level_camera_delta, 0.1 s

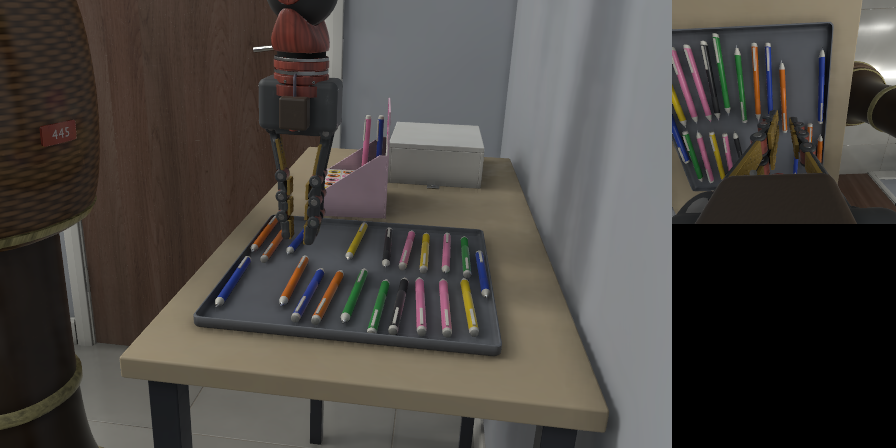R -39 273 757, -1 100 0, -99 -1 16, 17. Base. Camera 347, 1 34 94, 100 -2 0

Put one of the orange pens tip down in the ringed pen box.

R500504503500500500500 B500500500
